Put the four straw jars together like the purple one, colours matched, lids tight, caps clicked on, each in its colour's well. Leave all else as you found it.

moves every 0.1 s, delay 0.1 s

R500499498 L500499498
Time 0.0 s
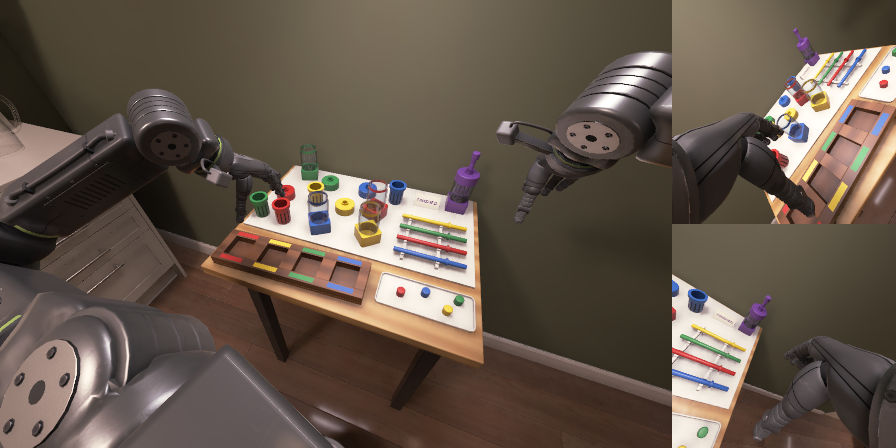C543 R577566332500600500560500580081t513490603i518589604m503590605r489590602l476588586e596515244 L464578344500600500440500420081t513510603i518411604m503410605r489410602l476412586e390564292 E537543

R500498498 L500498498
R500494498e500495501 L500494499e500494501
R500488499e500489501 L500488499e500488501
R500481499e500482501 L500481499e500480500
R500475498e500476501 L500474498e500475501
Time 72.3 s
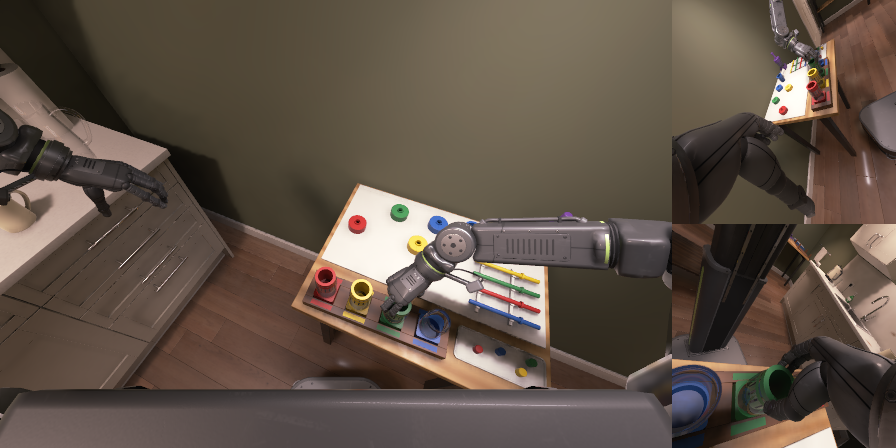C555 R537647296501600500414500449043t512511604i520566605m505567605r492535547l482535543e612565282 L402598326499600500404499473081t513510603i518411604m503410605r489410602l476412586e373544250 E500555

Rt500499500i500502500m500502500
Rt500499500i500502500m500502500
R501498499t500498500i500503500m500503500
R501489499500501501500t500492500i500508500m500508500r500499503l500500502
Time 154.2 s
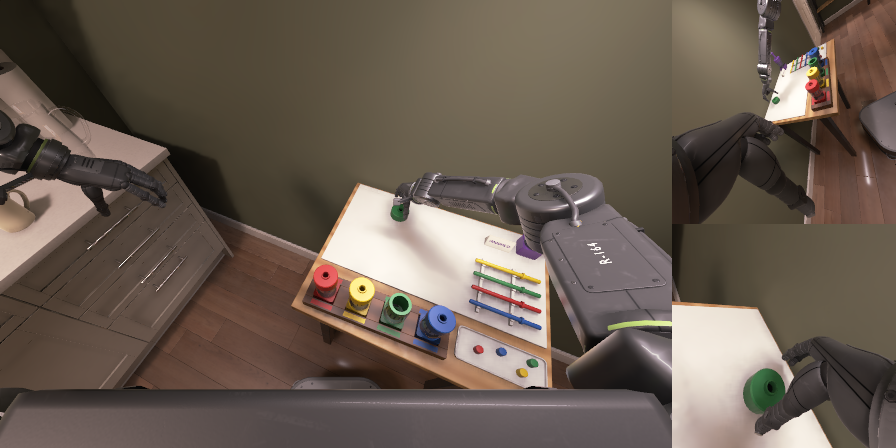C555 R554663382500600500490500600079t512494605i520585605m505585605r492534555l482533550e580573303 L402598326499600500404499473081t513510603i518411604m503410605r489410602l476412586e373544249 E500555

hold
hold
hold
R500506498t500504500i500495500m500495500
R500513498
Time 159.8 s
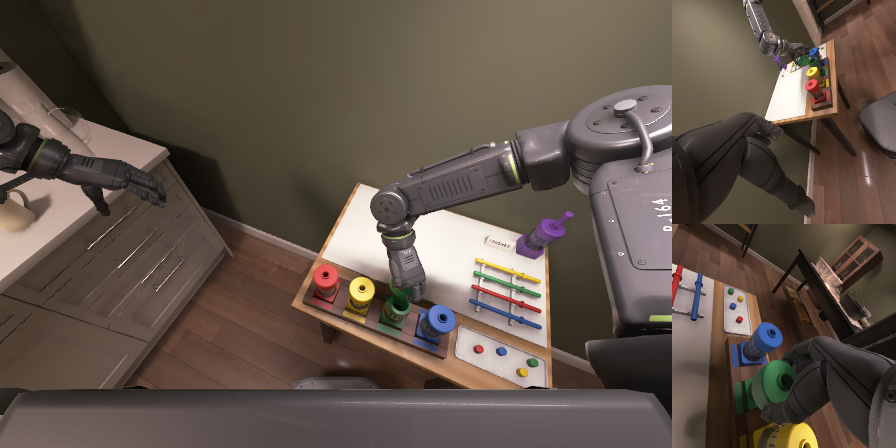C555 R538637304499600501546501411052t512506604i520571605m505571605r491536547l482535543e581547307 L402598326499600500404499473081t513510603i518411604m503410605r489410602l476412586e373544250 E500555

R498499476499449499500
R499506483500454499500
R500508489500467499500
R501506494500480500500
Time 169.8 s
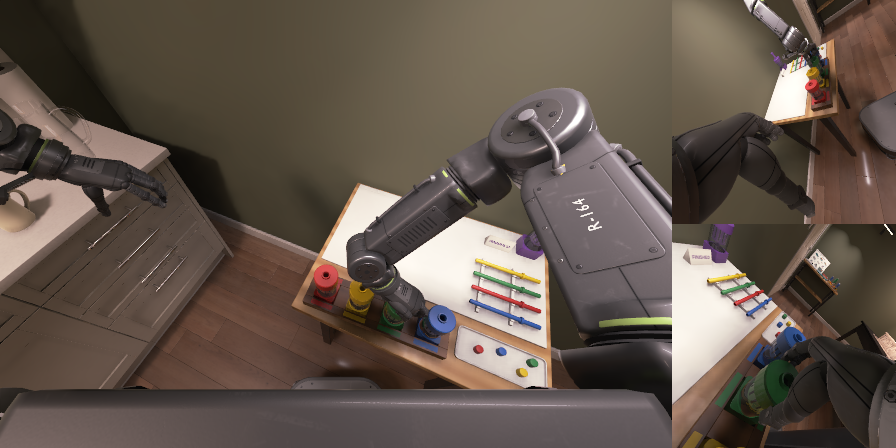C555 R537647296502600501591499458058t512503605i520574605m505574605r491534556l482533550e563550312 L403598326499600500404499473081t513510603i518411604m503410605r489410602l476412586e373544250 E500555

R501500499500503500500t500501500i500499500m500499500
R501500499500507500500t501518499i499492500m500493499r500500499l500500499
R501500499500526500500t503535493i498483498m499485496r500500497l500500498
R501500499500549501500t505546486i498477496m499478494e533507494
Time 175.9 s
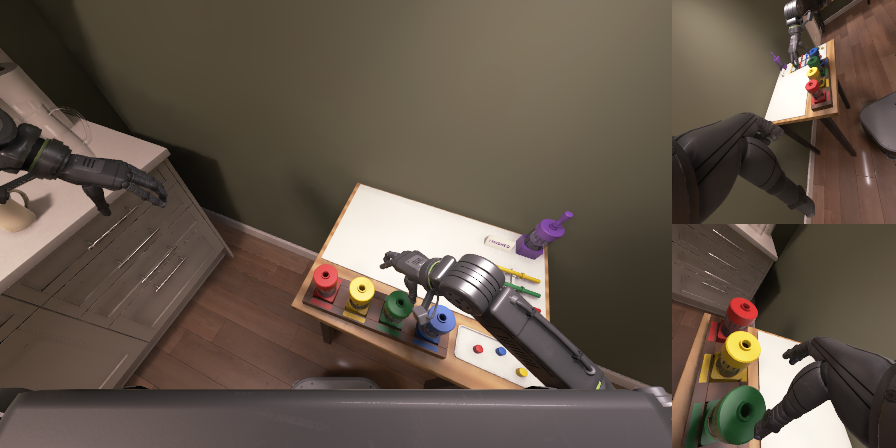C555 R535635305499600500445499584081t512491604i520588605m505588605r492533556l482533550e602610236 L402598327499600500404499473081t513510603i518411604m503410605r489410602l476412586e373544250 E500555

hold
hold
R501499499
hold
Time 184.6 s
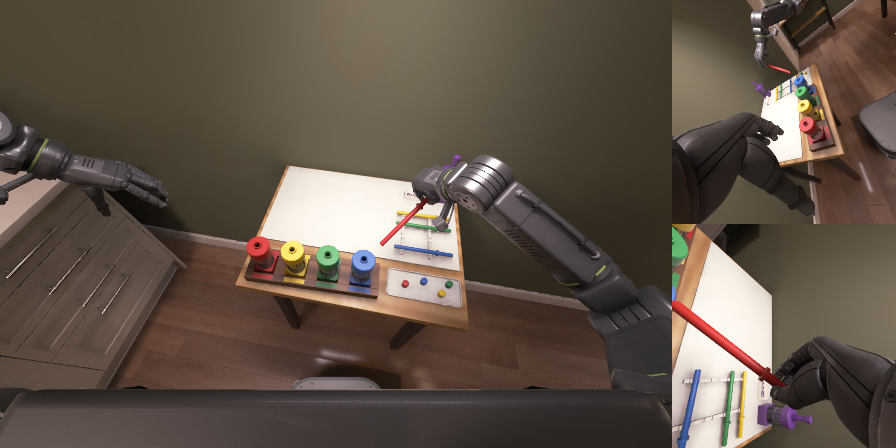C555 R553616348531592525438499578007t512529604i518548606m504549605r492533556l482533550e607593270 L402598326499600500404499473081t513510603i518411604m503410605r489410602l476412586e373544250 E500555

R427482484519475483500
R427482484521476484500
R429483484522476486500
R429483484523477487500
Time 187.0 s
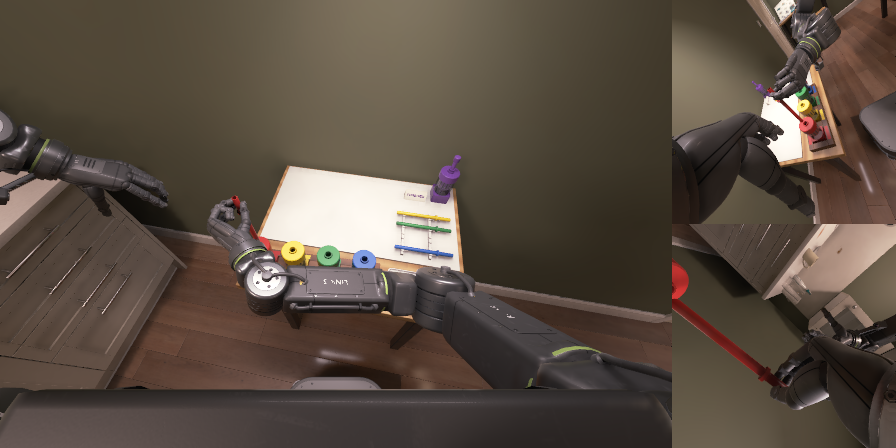C555 R450603331503499600400500503007t512529604i518548606m504549605r492533556l482533550e546608286 L403598326499600500404500473081t513510603i518411604m503410605r489410602l476412586e373544250 E500555

R501503500497500502500
R501505500
R501506499498500501500
hold
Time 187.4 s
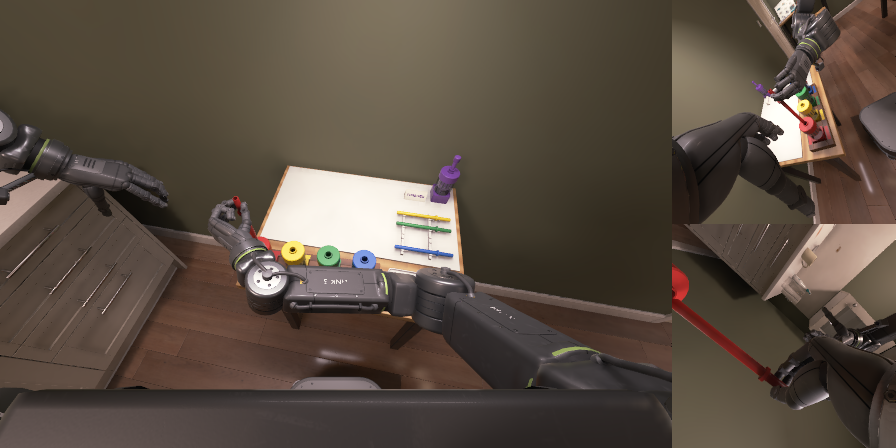C555 R450604332503502600400499503007t512529604i518548606m504549605r492533556l482533550e546608285 L403598326499600500404500473081t513510603i518411604m503410605r489410602l476412586e373544250 E500555

hold
hold
R501500499
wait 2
R501503499
R501506499
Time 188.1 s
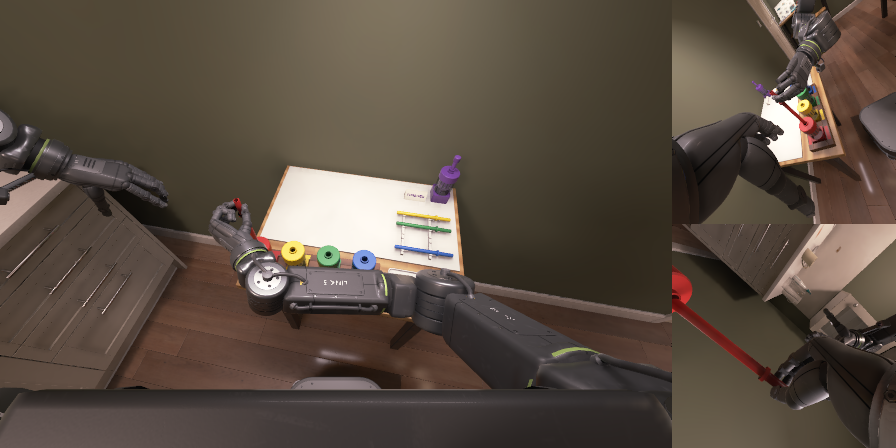C555 R449605332503503600400499503007t512529604i518548606m504549605r492533556l482533550e546609285 L403598326499600500404500473081t513510603i518411604m503410605r489410602l476412586e373544250 E500555

R501507499
hold
hold
hold
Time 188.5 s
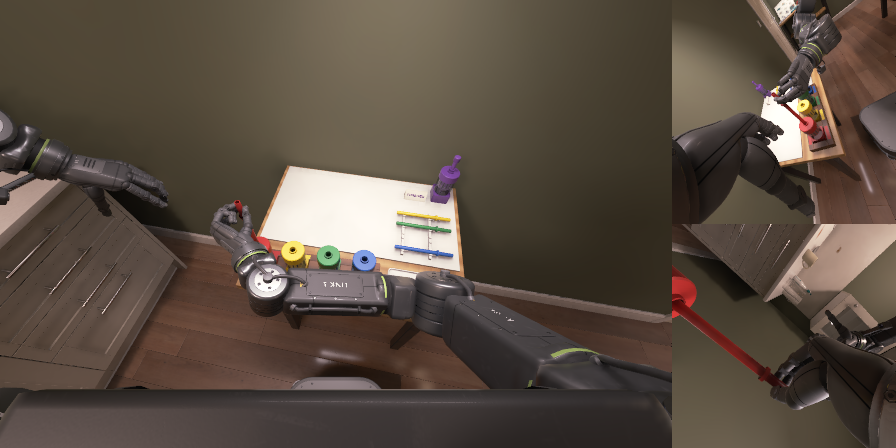C555 R449607332503503600400499503007t512529604i518548606m504549605r492533556l482533550e546609284 L403598326499600500404500473081t513510603i518411604m503410605r489410602l476412586e373544250 E500555

hold
R501512498e499502499
R501526498e500505495
R502540498e499508490
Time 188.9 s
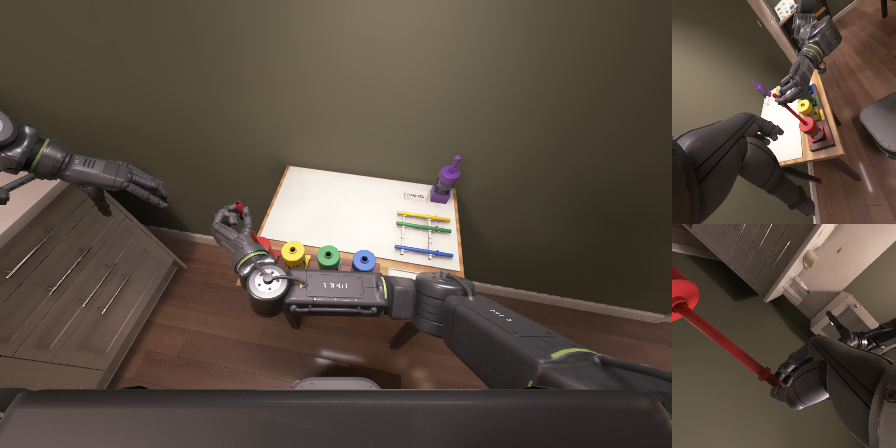C555 R449609332503503600400499503007t512529604i518548606m504549605r492533556l482533550e546609284 L403598326499600500404500473081t513510603i518411604m503410605r489410602l476412586e373544250 E500555

R502548499e498509487
R502552498e495510486
R501552498e493509486
R501548498e492507488
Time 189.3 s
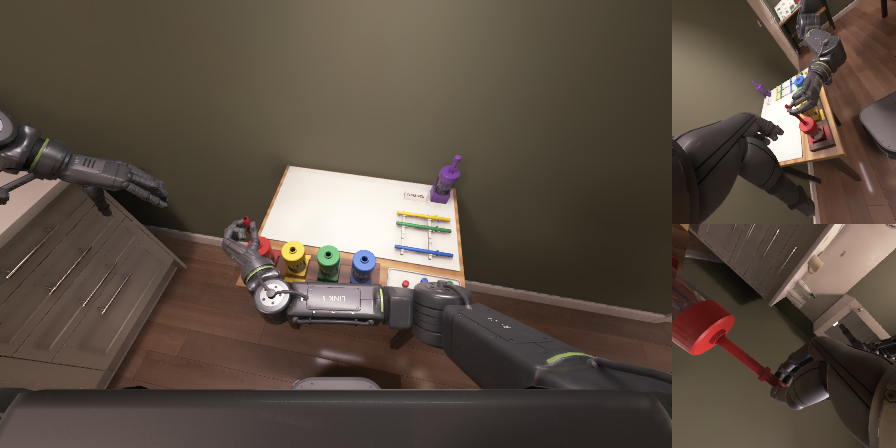C555 R450621332503502600400499503007t512529604i518548606m504549605r492533556l482533550e546612281 L403598326499600500404500473081t513510603i518411604m503410605r489410602l476412586e373544250 E500555

R501540499
R502527499
hold
hold
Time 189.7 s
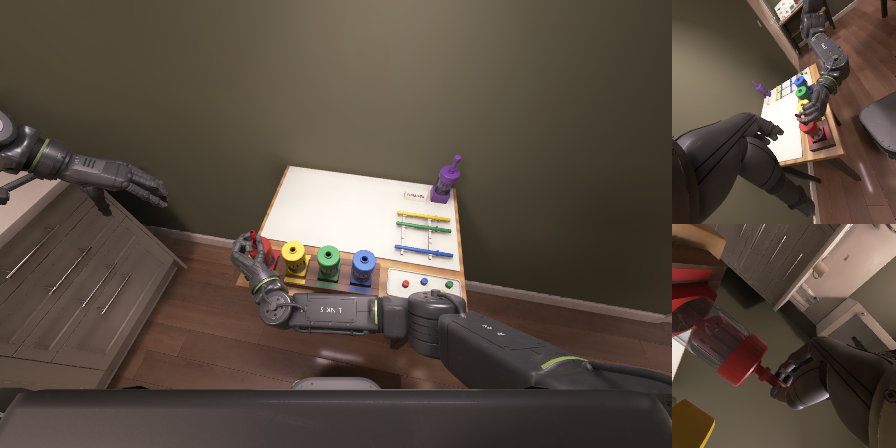C555 R450636332503502600400499503007t512529604i518548606m504549605r492533556l482533550e544614277 L403598326499600500404500473081t513510603i518411604m503410605r489410602l476412586e373544250 E500555

hold
hold
hold
Rt499501500i500500499m500500501
R501499499500499500500t501500500i500499500m500499500
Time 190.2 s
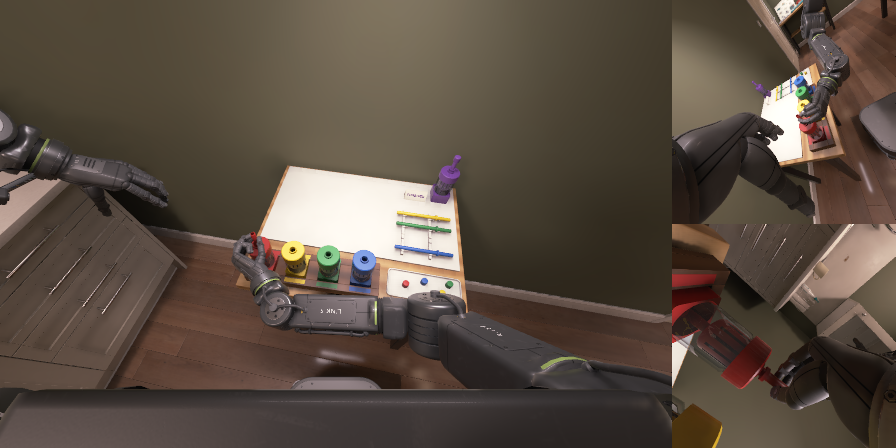C555 R450636332503503600400499503007t512529604i518548606m504549605r492533556l482533550e544614277 L403598326499600500404500473081t513510603i518411604m503410605r489410602l476412586e373544250 E500555

Rt500499500i500501500m500501500
R501499499500500500500t500499499i500501500m500501499
Rt500499500i499502500m500503500
R501497499500500501500t500498500i499503500m500503500
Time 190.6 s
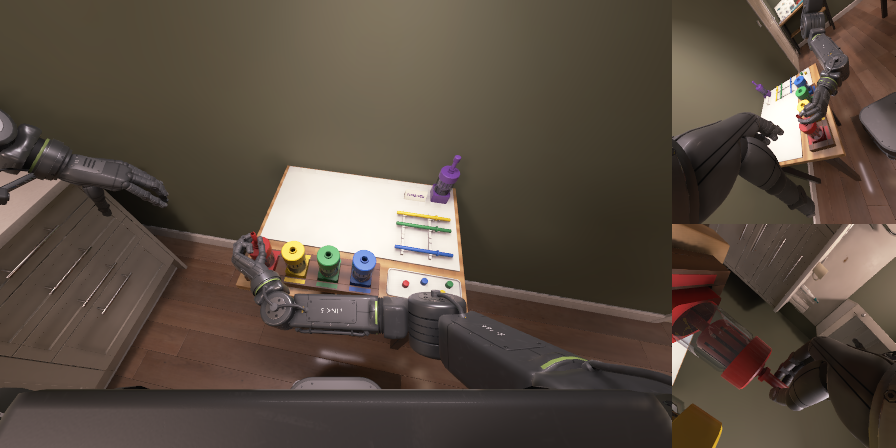C555 R450636332502503600400499502011t513527604i518550606m503550605r492533556l482533550e544614277 L403598326499600500404500473081t513510603i518411604m503410605r489410602l476412586e373544250 E500555

R501488499t500494500i500507500m500506500
R501477499500501500500t500496500i502506500m501504500
R502464499498503500500i502504499m501503500
R504455500496506500500i502501499m501501500
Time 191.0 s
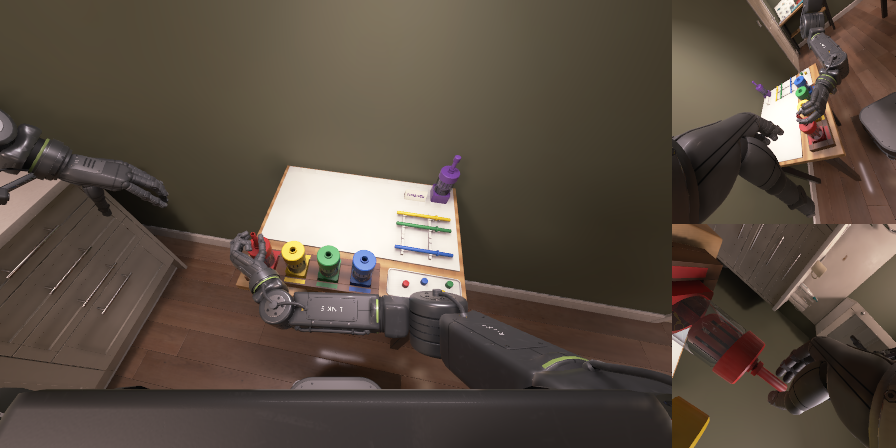C555 R450634332502503600400499502020t513523605i518555606m504555605r492533556l482533550e544614277 L403598326499600500404500473081t513510603i518411604m503410605r489410602l476412586e373544250 E500555

R516451504492510501500m501501500e505495509
R531453509489514501500
R547470514486517502500
R558490517484519503500
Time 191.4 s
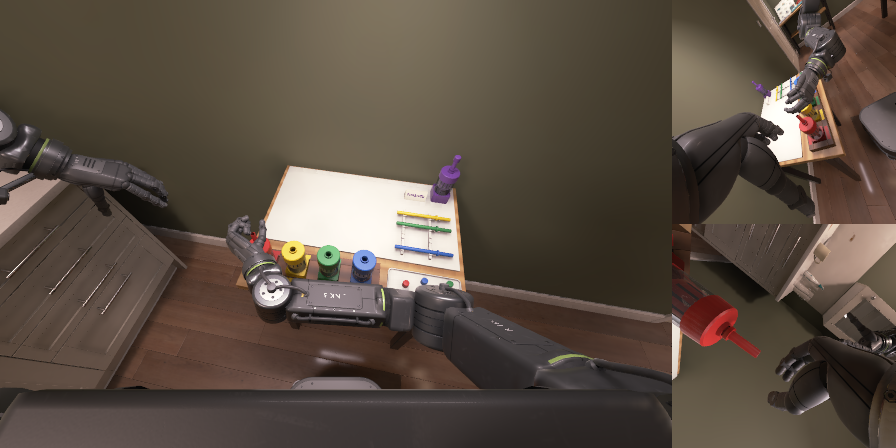C555 R455619334513512598401499513022t513522605i519556605m505557605r492533556l482533550e546613280 L403598326500600500404500473081t513510603i518411604m503410605r489410602l476412586e373544250 E500555

R565508520482521505500
R567518520481522506500e527506492
R568522521480522508500e527504492
R568524521479522509500e527503493
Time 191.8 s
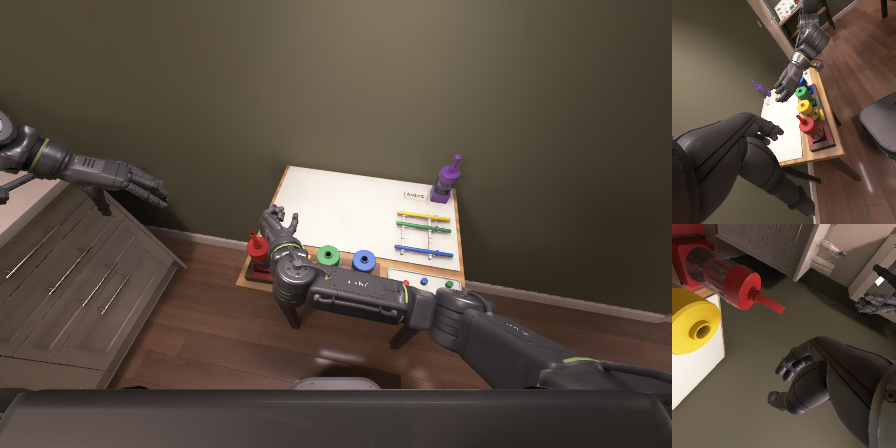C555 R474621340532531589406499534022t513522605i520556605m505557605r492533556l482533550e554614278 L403598326499600500404500473081t513510603i518411604m503410605r489410602l476412586e373544250 E500555

R568524522479522511500
R568524522479522512500
R568523522480524514500
R569523522481525515500
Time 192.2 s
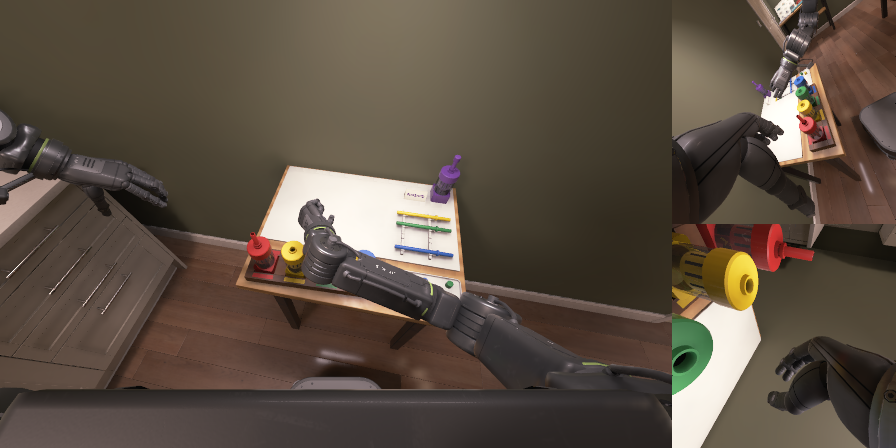C555 R493628345544552573415499552022t513522605i520556605m505557605r492533556l482533550e563615276 L403598326500600500404500473081t513510603i518411604m503410605r489410602l476412586e373544250 E500555

R569523522481527517500
R569523523482527518500
R569524523484528519500e519497496
R570524523486528520500
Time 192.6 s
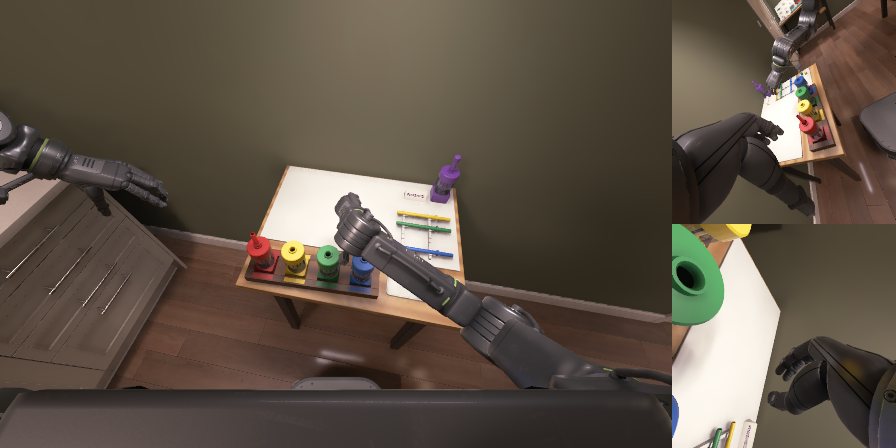C555 R517637353550575543435499576022t513522605i520556605m505557605r492533556l482533550e570615273 L403598326499600500404500473081t513510603i518411604m503410605r489410602l476412586e373544250 E500555

R571524522488528521500
R571524522489527522500
R571524521491526522500
R571524521493525521500
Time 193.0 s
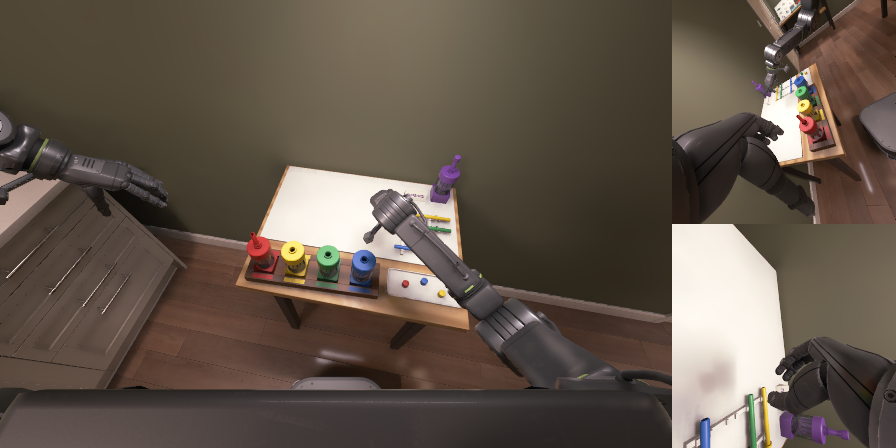C555 R538646359540590518461499592022t513522605i520556605m505557605r492533556l482533550e576614272 L403598326499600500404500473081t513510603i518411604m503410605r489410602l476412586e373544250 E500555

R572525521494524521500
R572525521496524520500
R572525521498523520500
R571525520499522519500
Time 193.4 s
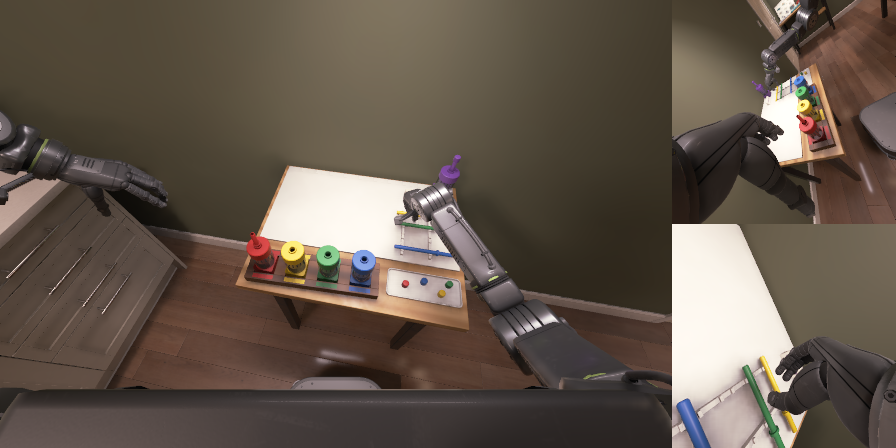C555 R556653365524597504483500599022t513522605i520556605m505557605r492533556l482533550e580613272 L402598326499600500404500473081t513510603i518411604m503410605r489410602l476412586e373544250 E500555

R571525519500521517500
R569524518501520515500
R558521515502517510500
R545516512502513505500
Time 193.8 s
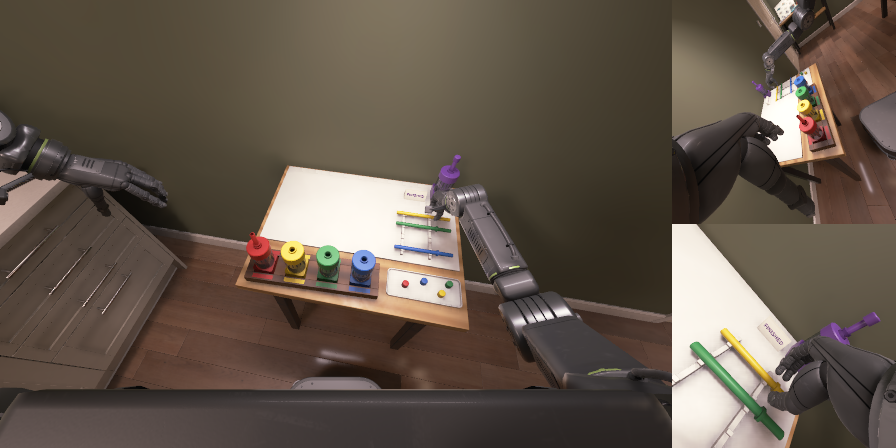C555 R580662372503600499509501600022t513522605i520556605m505557605r492533556l482533550e583609274 L402598326499600500404500473081t513510603i518411604m503410605r489410602l476412586e373544250 E500555

R527510507501508502500
R514504503
hold
hold
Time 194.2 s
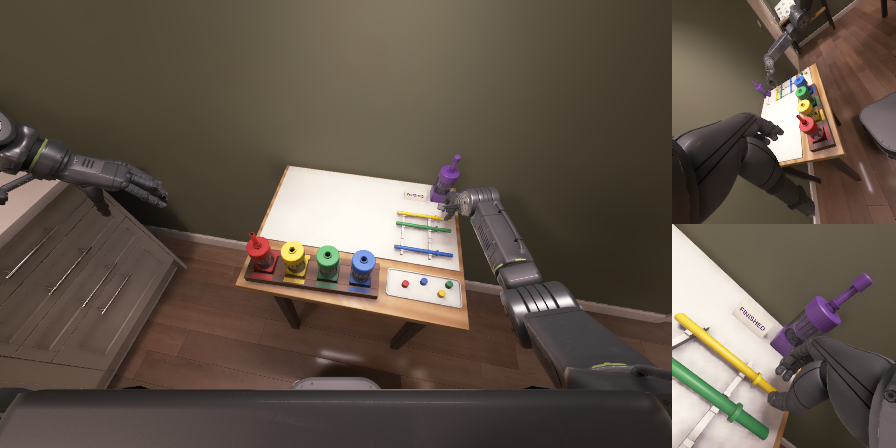C555 R589665375499600500518500598022t513522605i520556605m505557605r492533556l482533550e583607278 L402598326499600500404500473081t513510603i518411604m503410605r489410602l476412586e373544249 E500555

hold
hold
R501508500500500499500
R501515501500501499500
R501520500
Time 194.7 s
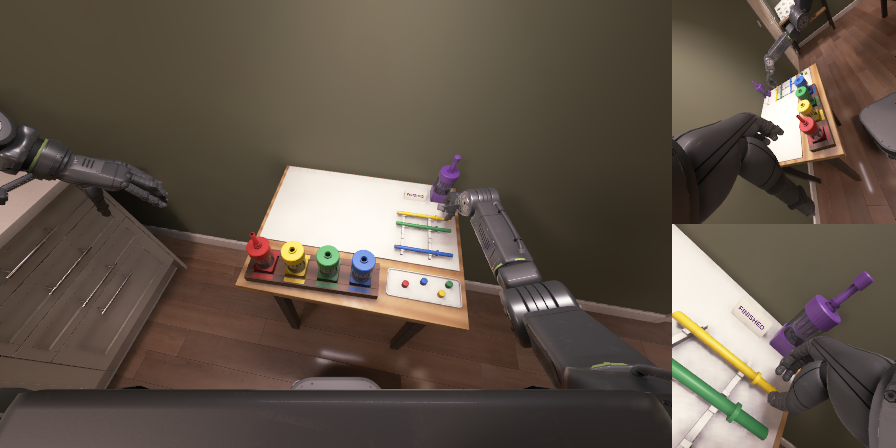C555 R589667375500600500518500598022t513522605i520556605m505557605r492533556l482533550e583607279 L402598326499600500404500473081t513510603i518411604m503410605r489410602l476412586e373544250 E500555

R500518500
R500513499
hold
hold
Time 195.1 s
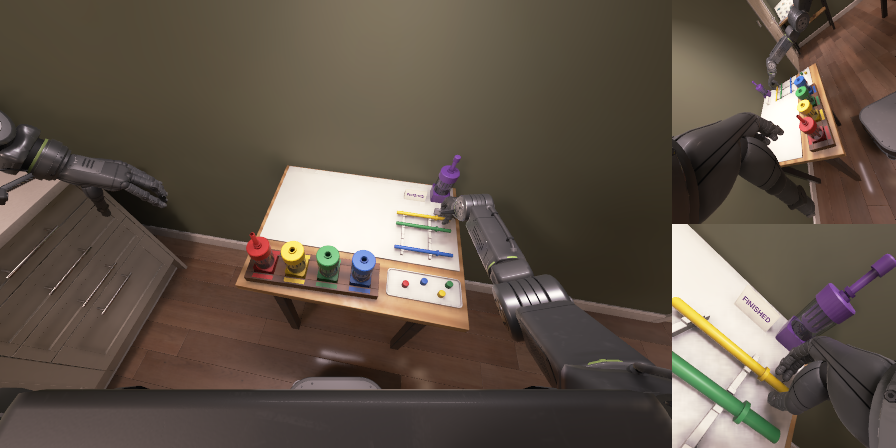C555 R589672375500600500519500598022t513522605i520556605m505557605r492533556l482533550e580606281 L402598326499600500404500473081t513510603i518411604m503410605r489410602l476412586e373544249 E500555

hold
hold
Rt501506500i498494500m498494500
Rt501509500i498492500m498492500
Ri498492500
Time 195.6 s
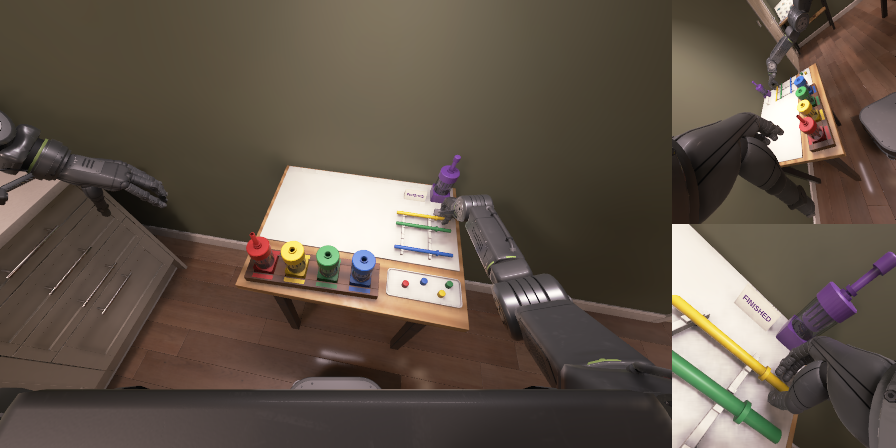C555 R589672376500600500519500598017t513524605i519554605m504554605r492533556l482533550e580606281 L402598326499600500404500473081t513510603i518411604m503410605r489410602l476412586e373544250 E500555

hold
Rt500504499i500496500
Rt500507499i500495500m500497499
Rt500509498i500493499
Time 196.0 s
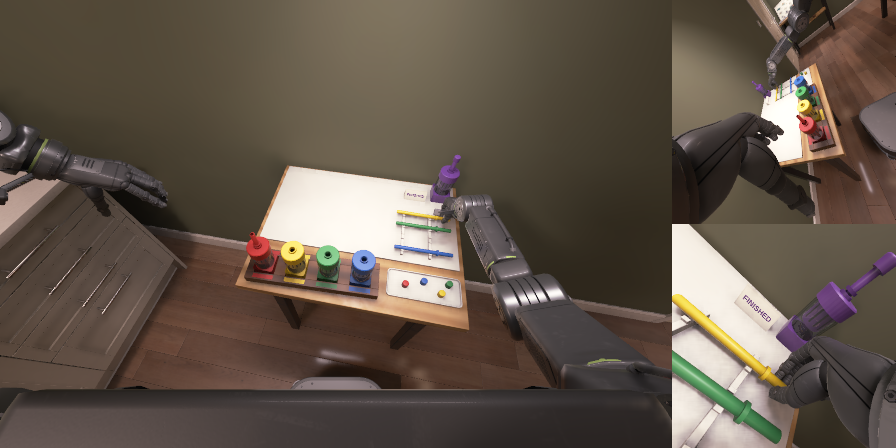C555 R589672376500600500519500598009t513528605i517550606m503550606r492533556l482533550e580606281 L402598326499600500404500473081t513510603i518411604m503410605r489410602l476412586e373544250 E500555

Rt500511497i500492498m501496498
Rt500513496i500492497m501495497
Rt500514495i500496498
hold
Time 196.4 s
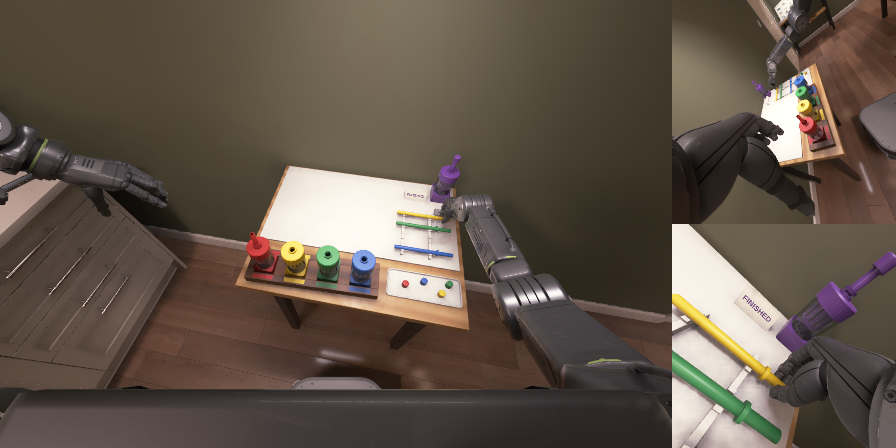C555 R589672376500600500519500598007t513529605i518549606m504549605r492533556l482533550e580606281 L402598326499600500404500473081t513510603i518411604m503410605r489410602l476412586e373544250 E500555

hold
hold
R499486498500498498500t498501499i499496498m499498500
R496473497499496495500i498494497m499496499
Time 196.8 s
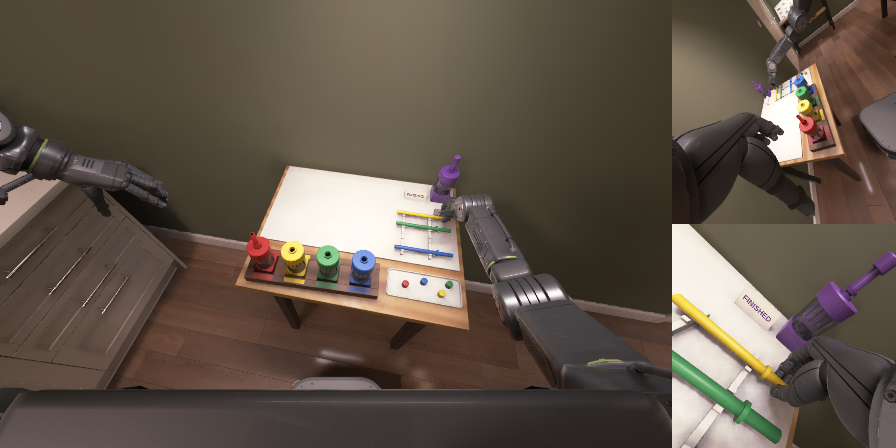C555 R589672376500600500519500598007t513530605i518550606m504550605r492533556l482533550e580606281 L402598326499600500404500473081t513510603i518411604m503410605r489410602l476412586e373544250 E500555

R483459493498492489500t497502499i498492496m499495499
R468452487498488482500t498506499i499491497m500495499
R452452481498484476500t500510498
R442455476499482472500t501514496i501494499m501497499e500509487
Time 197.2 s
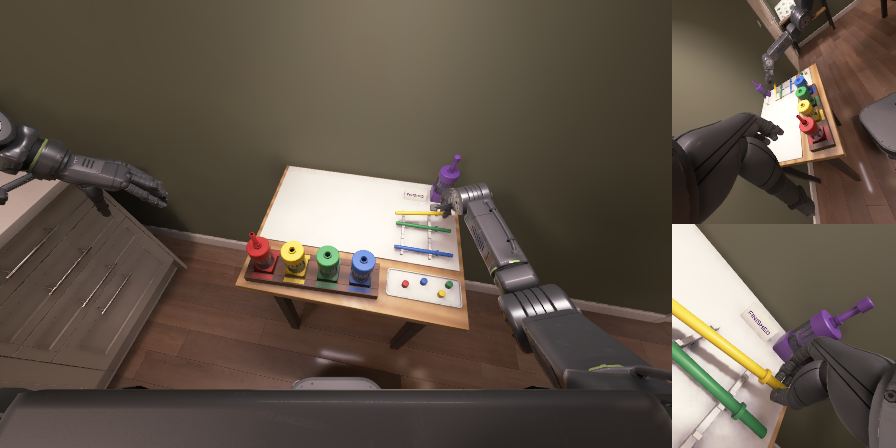C555 R584661373513599499510500600008t510526605i516546604m503548605r492533556l482533550e583608277 L402598326499600500404499473081t513510603i518411604m503410605r489410602l476412586e373544249 E500555

R435459474500480469500e496508491
R433461473502479467500
R433463472504477465500t500505499i500501500m500500499
R433464471506476464500t501507498i500501500
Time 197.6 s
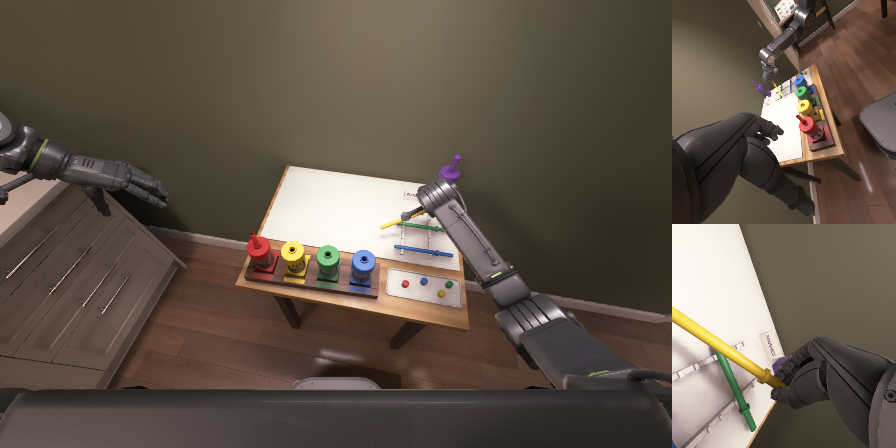C555 R568649367541591504492499600008t511528605i518547605m503549606r492533556l482533550e583611273 L402598326499600500404500473081t513510603i518411604m503410605r489410602l476412586e373544250 E500555

R434464470509475464500t501509498i500501500m500499498e479512493
R434465470512474464500t502512496m501498497e471518486
R435465470514473465500t502513496i499497498m501496497e465523477
R436465469517473466500i499494497m501493497e464524471
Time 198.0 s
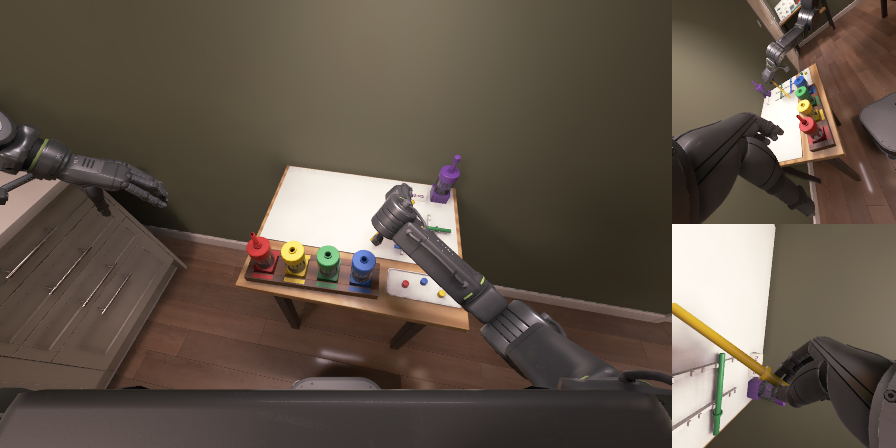C555 R546636358570565529462499593008t512531604i518551606m503552605r492533556l482533550e577614271 L402598326499600500404500473081t513510603i518411604m503410605r489410602l476412586e373544250 E500555

R437464469519473468500e466523466
R438464470520473470500e470520465
R439464471521474474500e480514473
R439464471521474477500
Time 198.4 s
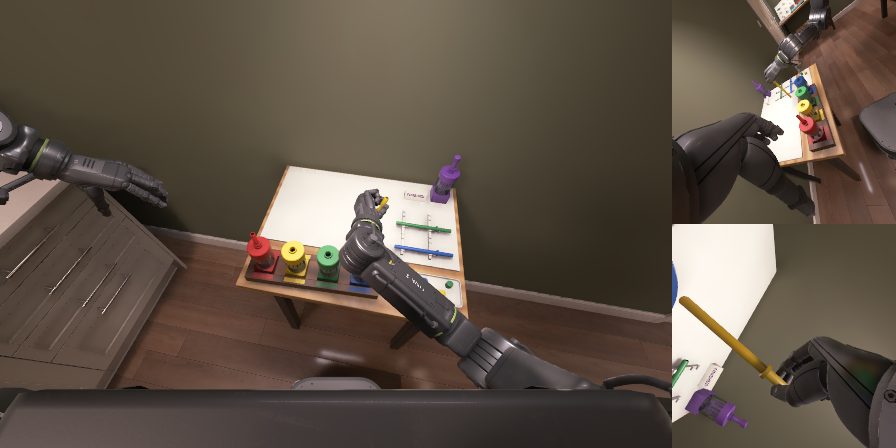C555 R527624350573532560437499578007t513531605i517551605m504550605r492533556l482533550e568621261 L403598326499600500404500473081t513510603i518411604m503410605r489410602l476412586e373544250 E500555

R439464471520474481500
R439464472517474485500
R440463472512474491500e498497510
R440462472507475496500e495495518
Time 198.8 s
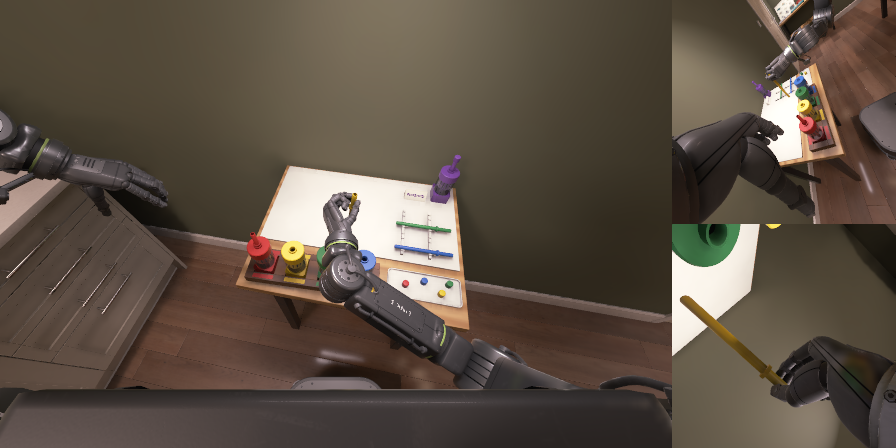C555 R507612343558505582418500558007t513531605i517551605m504550605r492533556l482533550e565623258 L403598327499600500404500473081t513510603i518411604m503410605r489410602l476412586e373544250 E500555

R440461472503476498500e488494521
R440462473501477499500e480495521
R438468473501479499500e473496517
R440478473501481500500e471497513
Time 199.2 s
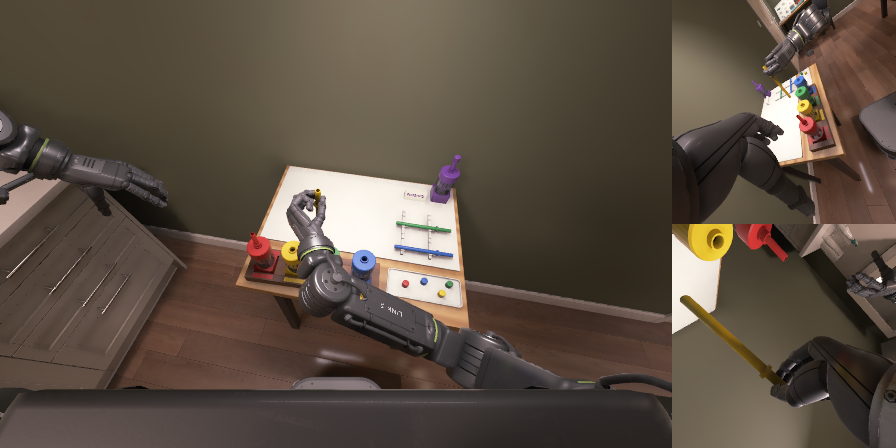C555 R491602336539500592408500539007t513531605i517551605m504550605r492533556l482533550e562622263 L403598327499600500404500473081t513510603i518411604m503410605r489410602l476412586e373544250 E500555

R452500478501485500500
R468519485500490500500
R484523492500494500500
R494516496
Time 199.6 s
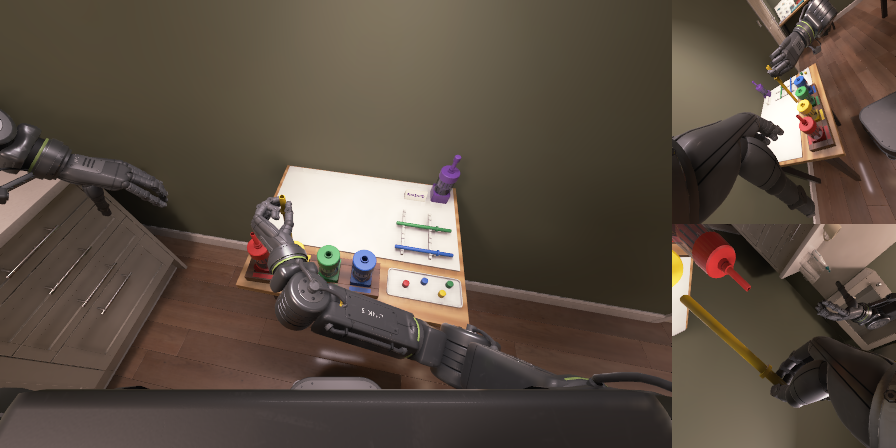C555 R474599329523499597403500523007t513531605i517551605m504550605r492533556l482533550e555621265 L403598326499600500404500473081t513510603i518411604m503410605r489410602l476412586e373544250 E500555

hold
hold
hold
hold
R502501499498500498500
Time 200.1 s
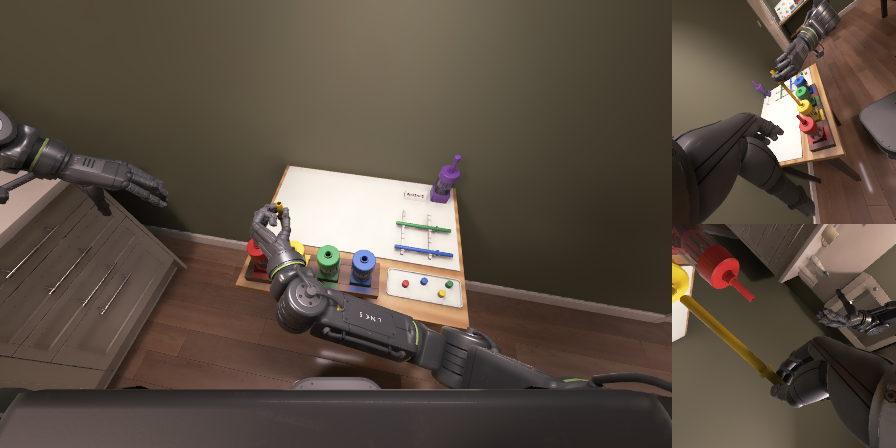C555 R472603328520500598402500520007t513531605i517551605m504550605r492533556l482533550e555622264 L403598327499600500404500473081t513510603i518411604m503410605r489410602l476412586e373544250 E500555

R503502500497500495500
R503503500497500495500
R502504500
hold
